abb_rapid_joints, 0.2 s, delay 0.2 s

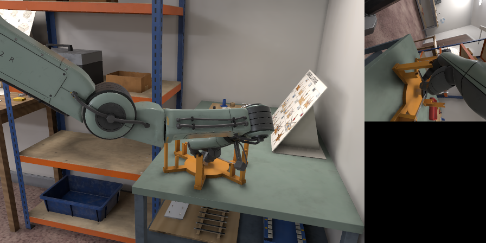R joints -30 48 41 55 -107 -150, 519 464 71, -7 62 -78, -99 5 13, 0, tips 20 46 148, 22 66 150, 8 54 76, -13 51 67. Torso joints 659. Base. Camera 646 -372 470, -22 92 -32, 97 24 3
MoveAbsJ [-29.7,48.0,40.7,55.0,-107.3,-150.1], vmax, fine, tool0;
g_MoveTo 0.0;
Set_thumb [19.9,46.2,148.4];
Set_index [21.9,66.2,150.1];
Set_middle [8.2,54.2,76.2];
Set_ring [-13.5,51.4,67.2];
Set_torso [658.7];
Set_base [0.0,0.0,0.0];

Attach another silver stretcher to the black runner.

MoveAbsJ [-29.6,48.3,39.5,54.7,-106.7,-150.9], vmax, fine, tool0;
Set_thumb [22.3,58.3,144.3];
Set_index [23.7,53.9,145.6];
Set_middle [8.2,53.3,76.7];
Set_ring [-13.4,50.6,67.8];
Set_base [-0.2,0.0,0.0];
